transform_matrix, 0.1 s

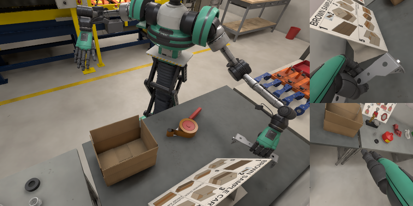R 407 -271 323, -19 -9 -98, 89 41 -21, 29, tips 55 104 74, 27 143 97, 4 153 102, -18 147 95, -39 122 86. L 341 656 111, 0 0 -100, -98 22 0, 7, tips 16 -33 124, 21 -57 125, 4 -53 124, -13 -54 121, -28 -63 109. Base. Camera 953 397 796, -64 -31 -70, -49 87 7
right matrix: -0.420 0.888 -0.188 0.407 0.907 0.410 -0.092 -0.271 -0.005 -0.209 -0.978 0.323; gripper: 0.029; thumb: 0.055 0.104 0.074; index: 0.027 0.143 0.097; middle: 0.004 0.153 0.102; ring: -0.018 0.147 0.095; little: -0.039 0.122 0.086
left matrix: -0.218 -0.976 -0.003 0.341 -0.976 0.218 0.003 0.656 -0.002 0.003 -1.000 0.111; gripper: 0.007; thumb: 0.016 -0.033 0.124; index: 0.021 -0.057 0.125; middle: 0.004 -0.053 0.124; ring: -0.013 -0.054 0.121; little: -0.028 -0.063 0.109
base: 0.000 0.000 0.000

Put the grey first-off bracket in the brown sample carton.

right middle: 0.004 0.152 0.103
left matrix: -0.218 -0.976 -0.005 0.341 -0.976 0.218 -0.001 0.655 0.002 0.005 -1.000 0.167; gripper: 0.000; thumb: 0.015 -0.038 0.123; index: 0.021 -0.054 0.124; middle: 0.004 -0.052 0.124; ring: -0.012 -0.053 0.121
